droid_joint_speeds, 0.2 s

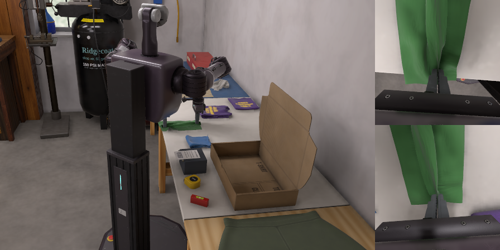R joints 92 -3 -124 64 -60 17 28, 530 11 23, -1 0 -100, 74 67 -1, 2. L joints 96 36 -125 115 -59 -9 118, 377 144 21, 0 0 -100, -74 -67 0, 2. Torso joints 738. Base. Camera -1108 -911 902, 77 47 -43, 53 -85 4

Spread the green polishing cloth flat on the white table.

[-0.04, -0.07, -0.03, -0.12, 0.00, 0.03, -0.03, 0.87, -0.03, -0.01, 0.00, -0.03, 0.03, 0.00, -0.03, 0.99, 0.000, 0.000, 0.000, 0.00]
